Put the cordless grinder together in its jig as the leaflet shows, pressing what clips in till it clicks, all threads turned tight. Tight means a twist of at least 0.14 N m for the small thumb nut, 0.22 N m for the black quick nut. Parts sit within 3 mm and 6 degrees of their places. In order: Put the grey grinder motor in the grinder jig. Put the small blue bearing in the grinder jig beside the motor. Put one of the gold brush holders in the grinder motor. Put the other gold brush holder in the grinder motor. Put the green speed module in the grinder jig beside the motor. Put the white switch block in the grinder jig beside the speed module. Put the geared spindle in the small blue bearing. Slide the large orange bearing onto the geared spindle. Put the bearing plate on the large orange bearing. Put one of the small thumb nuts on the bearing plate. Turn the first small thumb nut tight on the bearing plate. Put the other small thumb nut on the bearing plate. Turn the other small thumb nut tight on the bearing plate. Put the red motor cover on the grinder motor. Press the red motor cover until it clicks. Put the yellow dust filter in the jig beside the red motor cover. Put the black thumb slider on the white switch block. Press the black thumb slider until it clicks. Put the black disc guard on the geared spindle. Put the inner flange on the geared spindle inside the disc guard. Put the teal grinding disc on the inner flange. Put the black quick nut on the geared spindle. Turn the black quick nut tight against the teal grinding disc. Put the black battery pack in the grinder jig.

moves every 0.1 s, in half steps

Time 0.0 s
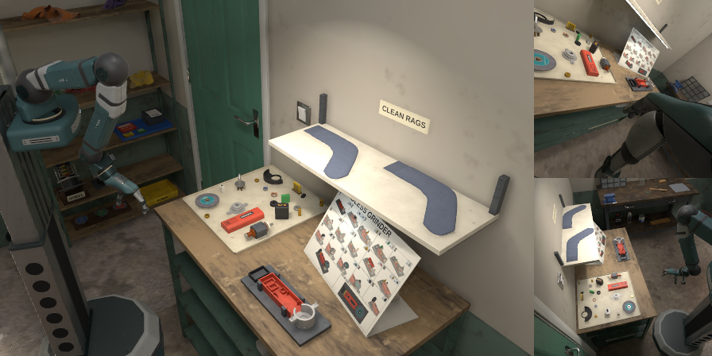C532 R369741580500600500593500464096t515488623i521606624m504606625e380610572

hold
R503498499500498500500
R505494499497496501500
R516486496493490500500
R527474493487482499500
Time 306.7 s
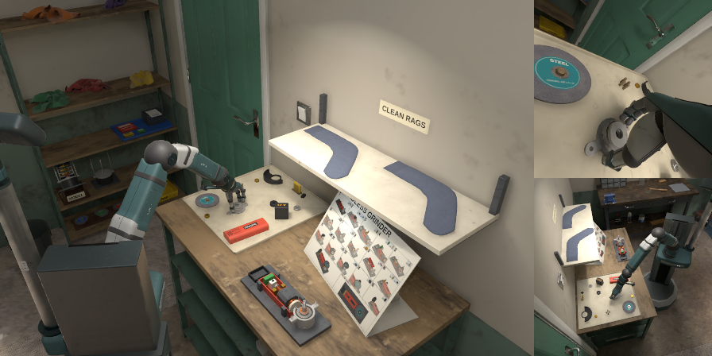C532 R459779633513599495533500594063t515508625i521586626m504586625e412671548

hold
hold
R500500500t500505500i500496500m500495500
hold
Ri500496500m500495500
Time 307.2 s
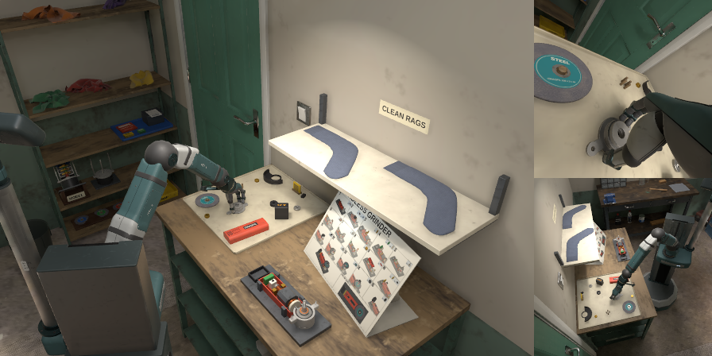C532 R459780633513599495533500594057t516511625i521583626m504582625e412672548

Rt500504500i500495500m500495500
Rt500504500i500495500m500495500
Ri500495500m500495500
Rt499504500i500495500m500495500
Rt499504500i500499500m500495500
Rt500502500i500498500m500499500
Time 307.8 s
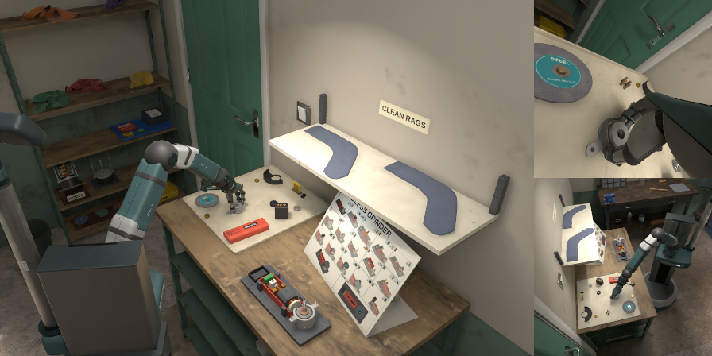C532 R459780633513599495533500594046t515515625i521577626m504575626e412671548

Rt501509499i500494499m500498499
Rt501515497i500490498m500496498
Rt501516497i500489498
Rt501517497i500488498m500494499
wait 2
R500496500
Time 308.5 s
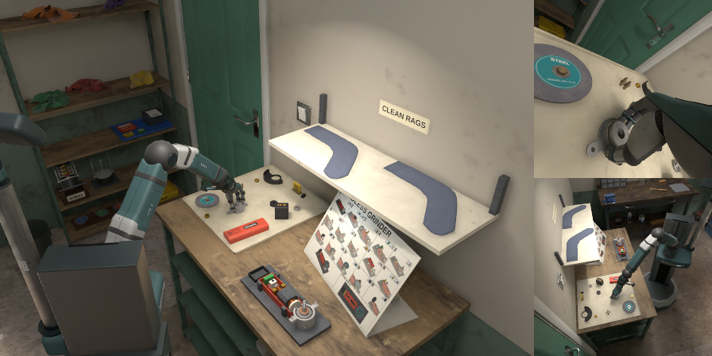C532 R458780633513599496533500594043t515517624i521576625m504574626e412671548

R501486498
R502468492
R507450481500502500500
R513448456500506500500
R519458430500510500500
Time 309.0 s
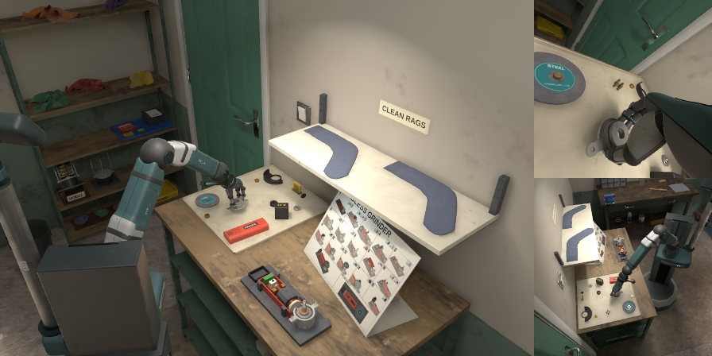C532 R460772629513599495535500594043t515517624i522575625m504574626e410666543

R523468411500514500500
R527474402500516500500
R526478399500516500500
R527480397500516500500
R529480398497518501500
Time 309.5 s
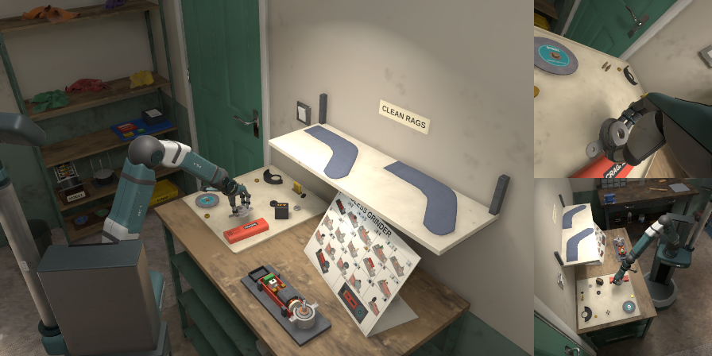C532 R465765605512599495547499588043t515517624i522575625m504574626e407656527

R529480398497518501500
R530478397497518501500
R529478398500520500500
R528480407500520500500t502517497i499490498m500494498
R524484421500516500500
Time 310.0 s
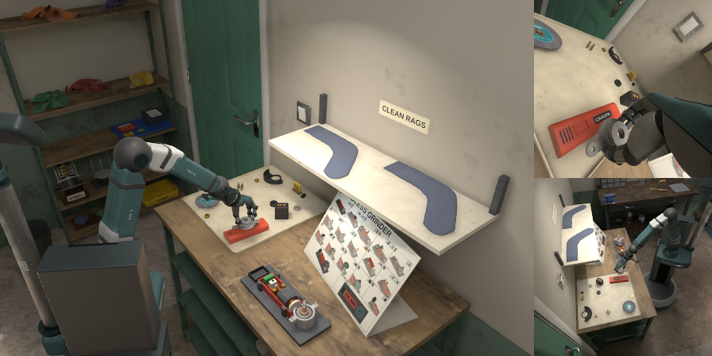C532 R471760580511599493561499579043t515517624i522575625m504574626e402651514

R517490445497510501500
R511494467497506501500
hold
hold
R503498499
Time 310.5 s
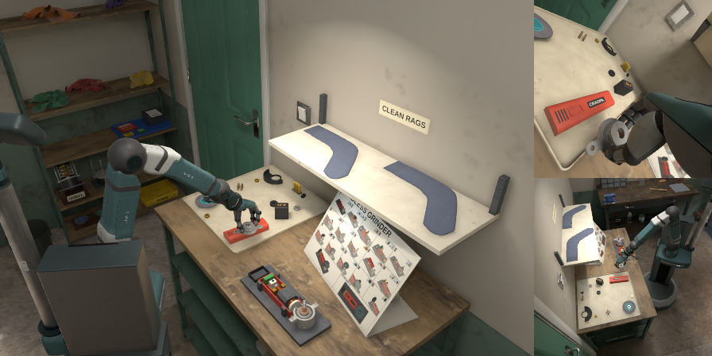C532 R473759572510599491565500576043t516517624i521575625m504574625e400649510

hold
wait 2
B500500503
B500500512
B500500527
B500500543
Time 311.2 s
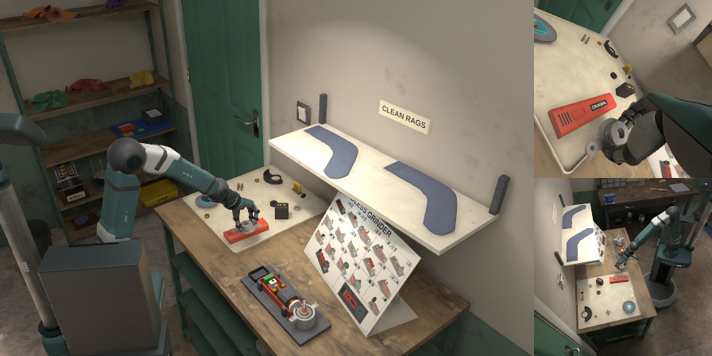C532 R471759575510599491563500578043t516517624i521575625m504574625e399649511

R497500501 B500500556
B500500566
B500500573
R500498500501500498500 B500500577
B500500578
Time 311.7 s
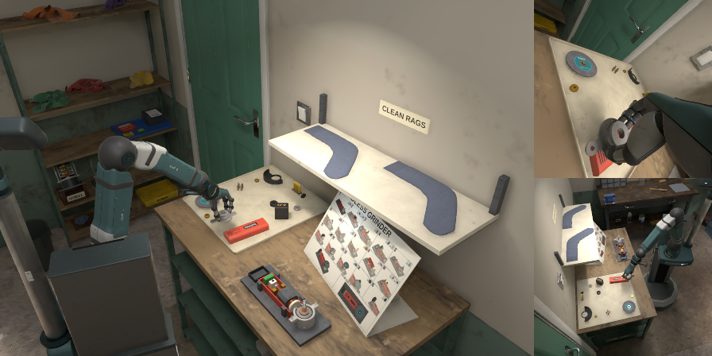C532 R446759593512599494543500590043t516517624i521575625m504574625e392649514

B500500576
B500500572
B500500564
B500500554
Rt500516497m501494498 B500500541
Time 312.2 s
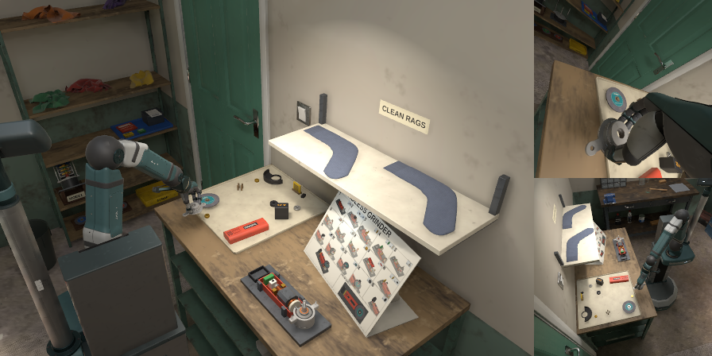C532 R417759605513599498520500598043t516517624i521575625m504574625e383649515

B500500528
B500500513
R503500499
hold
hold
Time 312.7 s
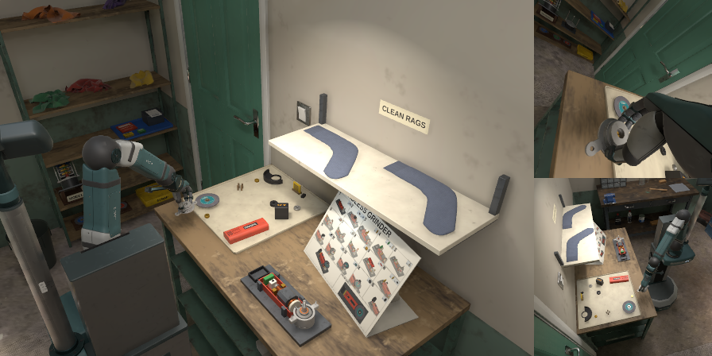C532 R411759606514599498515500599043t516517624i521575625m504574625e382649515

hold
hold
B497500500
B490500500
B482500500
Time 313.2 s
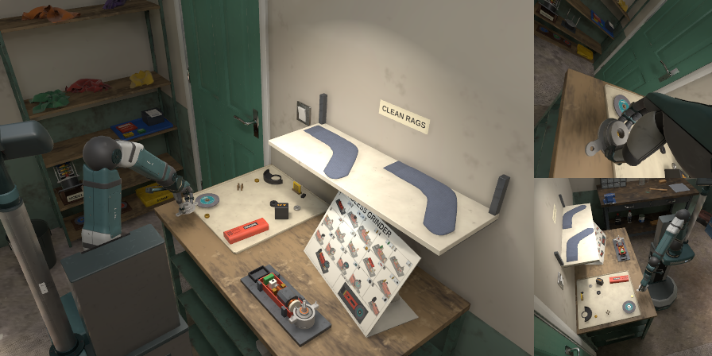C532 R412759605514599498515500599043t516517624i521575625m504574625e382649513

B474500500
B466500500
B459500500
B453500500
B447500500
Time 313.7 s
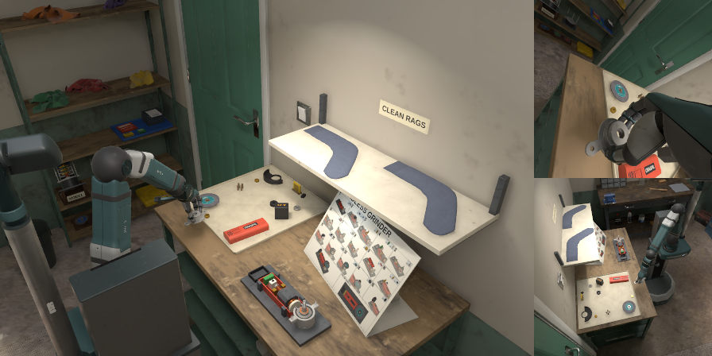C532 R423759591514599498515500599043t516517624i521575625m504574625e393649499

B441500499
B436500499
B432500499
B428500499
B425500499
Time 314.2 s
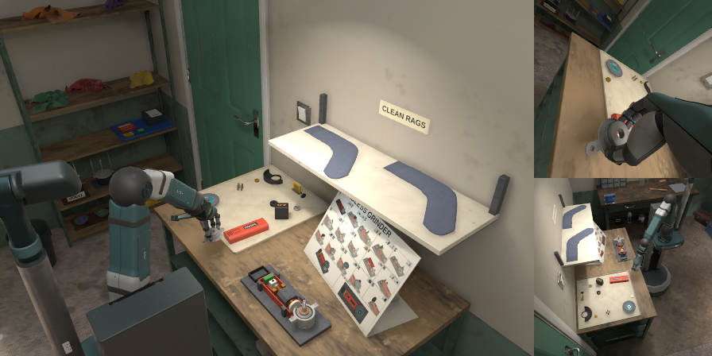C532 R445759561514599498515500599043t516517624i521575625m504574625e412649472

B424500499
B423500500
B424500500
B425500499
B426500499
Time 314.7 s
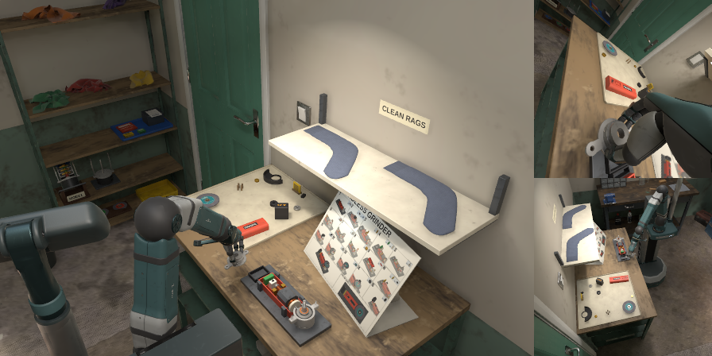C532 R467759529514599498516500599043t516517624i521575625m504574625e435649441

B428500499
B432500500
B437500499
B442500499
B447500499
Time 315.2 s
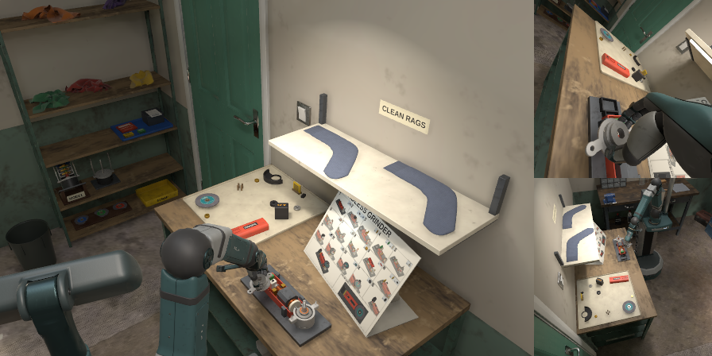C532 R487759503514599498516500599043t516517624i521575625m504574625e455649413

B453500500
B460500500
B467500500
B475500500
B482500500
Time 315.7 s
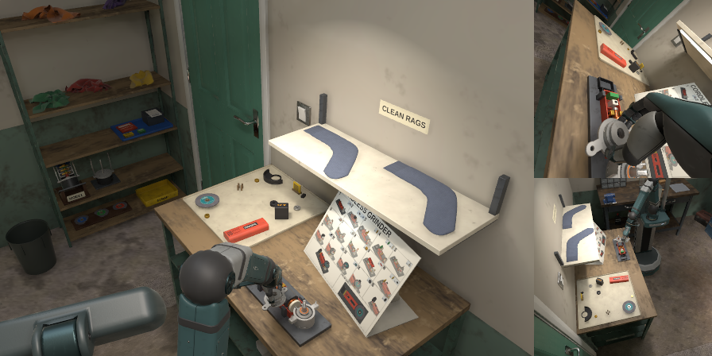C532 R497759488514599498516500599043t516517624i521575625m504574625e466649397

B490500500
hold
hold
hold
hold
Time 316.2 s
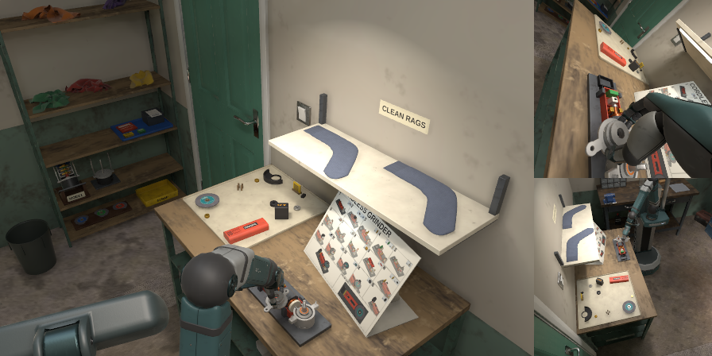C532 R498759487514599498516500599043t516517624i521575625m504574625e468649395

hold
R505496499500502500500
R515490498500506500500
R537476492501512503500
R560464490502520504500
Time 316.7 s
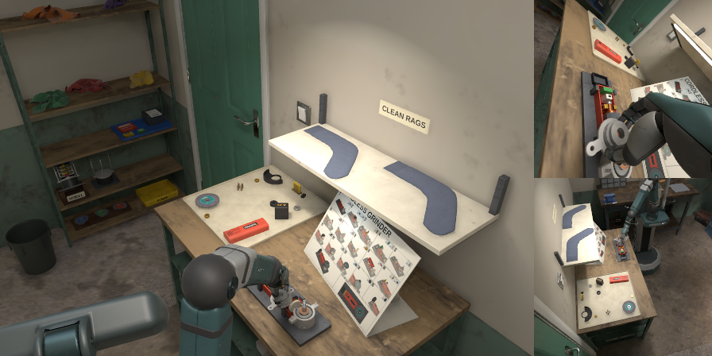C532 R503756486512599498522500598043t516517624i521575625m504574625e468649394

R578456484502526504500t499517497
R583460483504528505500
R569482486502522504500
R546506490501514503500
R524518496
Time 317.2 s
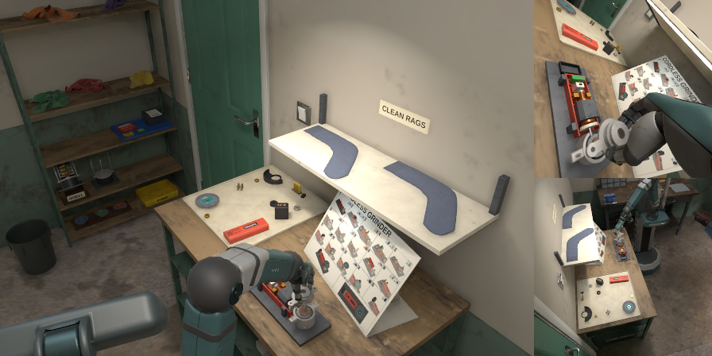C532 R518751483508600498539499592043t514517624i521575625m504574625e470649392

R511516497
R504508498501500498500
hold
hold
Rt502516497
hold
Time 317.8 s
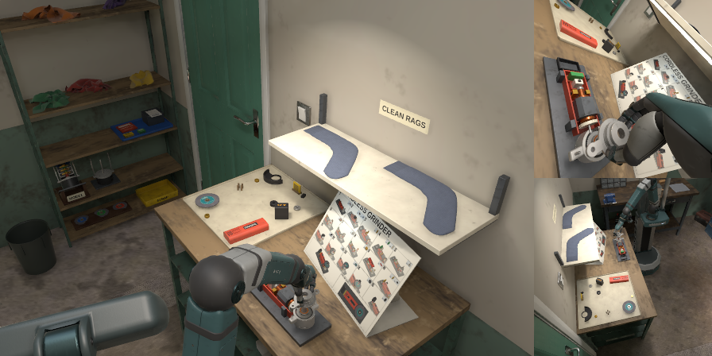C532 R519753483509600498539498592043t514517624i521575625m504574625e471649393

hold
hold
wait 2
R500504500
R500508500
R498518499499502502500
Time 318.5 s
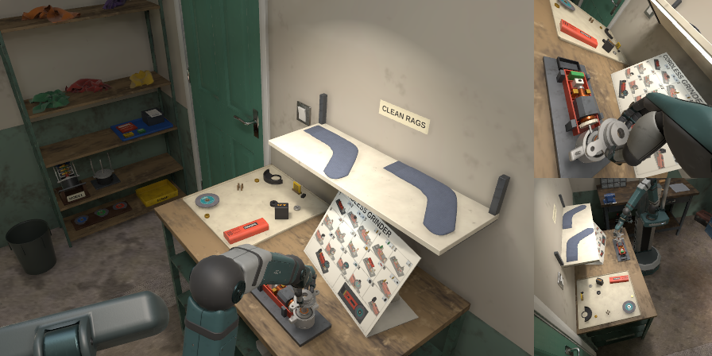C532 R519754483509600498539498592043t515517624i521575625m504574625e472649394

R498524499
R498528499501502503500
R499526502
R500522500
R500514500
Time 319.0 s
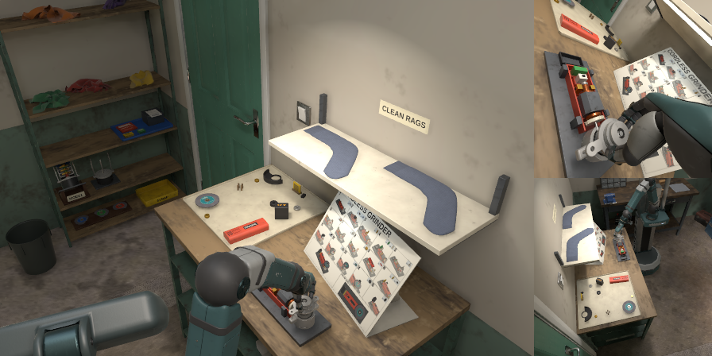C532 R519760483507600498541499591043t515517624i521575625m504574625e474651397

R500506500
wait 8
R500500500500500500500
hold
R501502498
R501502498
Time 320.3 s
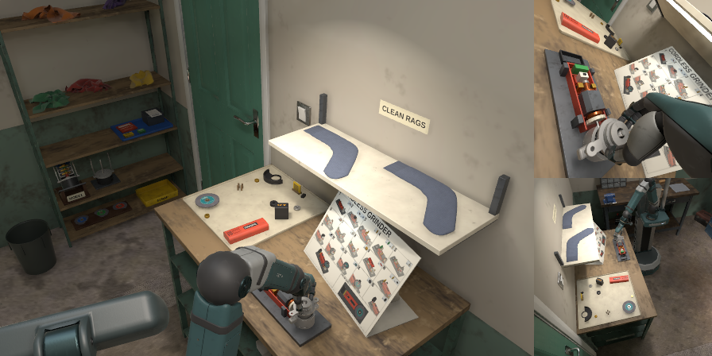C532 R519762482507600498541499591043t515517624i521575625m504574625e474651398

R501504498
R500506500
R500508500
R500506500
R500504500
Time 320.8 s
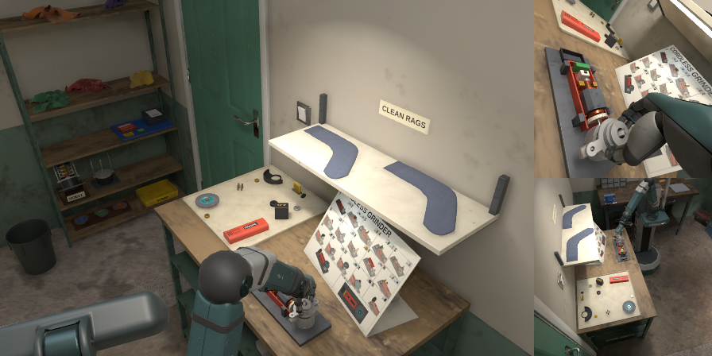C532 R519763482507600498541499591043t515517624i521575625m504574625e475651399

hold
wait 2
R500500500
R500504500
R500510500
R500514500
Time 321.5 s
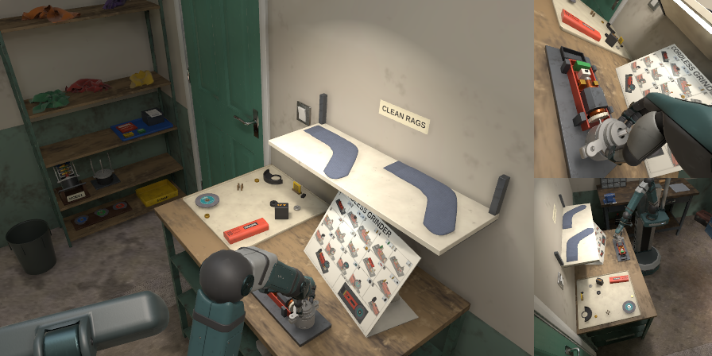C532 R519764482507600498541499591043t515517624i521575625m504574625e475652400

R500512500
R500508500t501513498i499492499m500495499
R500504500t500504500i500497500m500498500
Rt500499500i500501500m500501500
Rt500497500i500503500m500503500
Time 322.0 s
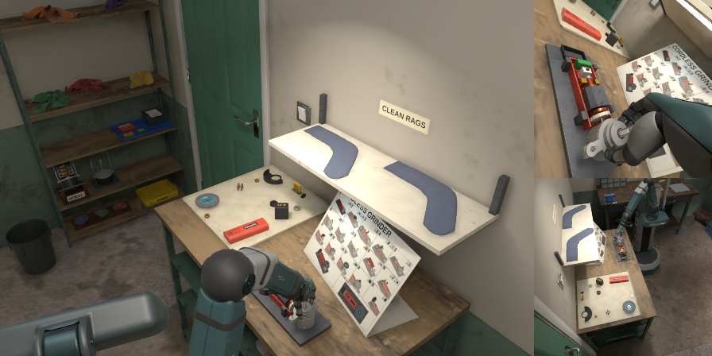C532 R519766483507600498541499591046t515515624i521576626m504575625e476652401

Rt500495500i500505500m500505500
Rt500495500i500506500m500507500
Rt500497500
Rt500499500i500502500
Rt500501500
R500498500
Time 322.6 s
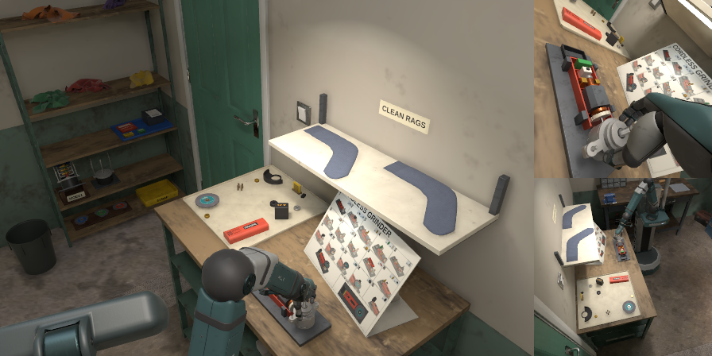C532 R519766482507600498541499591057t515511624i521582625m504582625e476652401

R500494500
R500488500
R498484499
R500484500
R500488500
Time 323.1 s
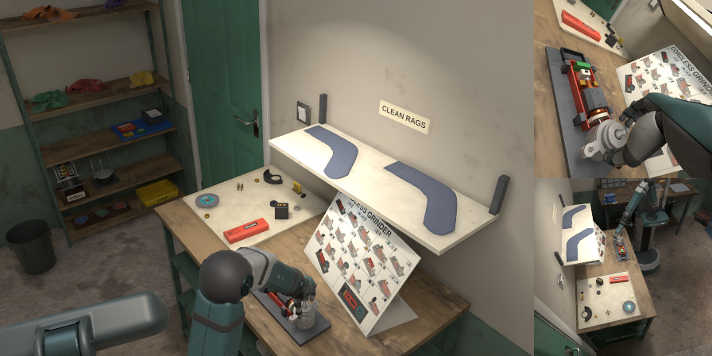C532 R519764482507600498541499591056t515511624i521582625m504582625e475652399

hold
hold
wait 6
R500494500
R497486501
R488474504500498500500
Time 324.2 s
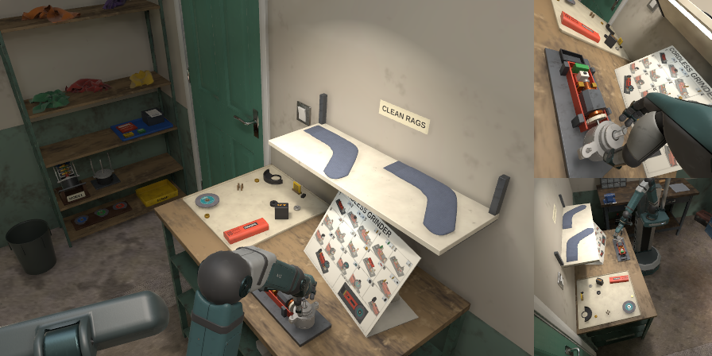C532 R519762482507600498540499591056t515511624i521582625m504582625e474651398

R472466511500494500500
R447478522501490503500
R425498531501486503500
R411512539501482503500
R405518541501482503500
